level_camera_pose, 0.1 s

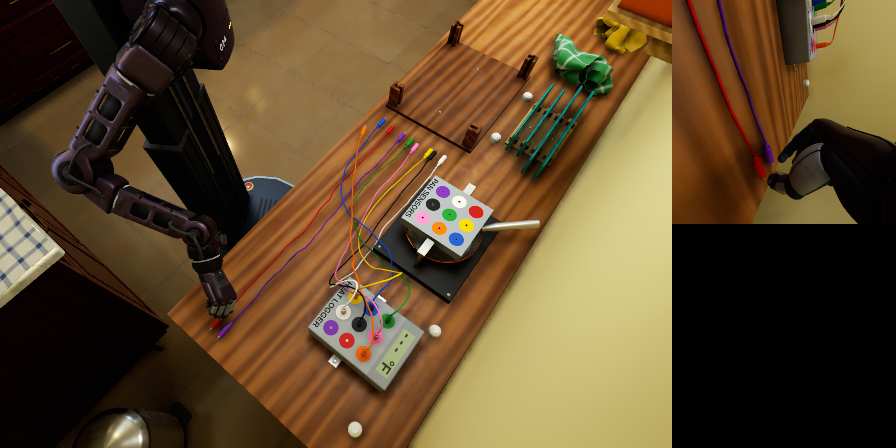R -291 898 235, -39 77 -51, 80 0 -60, 8, tips 13 24 104, 13 54 105, 5 37 63, -8 34 55, -18 32 50. Base. Camera 942, -1 89 46, 100 2 0
R427725309461577449580500440008t500500500i500500500m500500500r500500500l500500500 B500500500

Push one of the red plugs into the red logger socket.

R427729308461576449580500439008t500500501i500501500r500501500
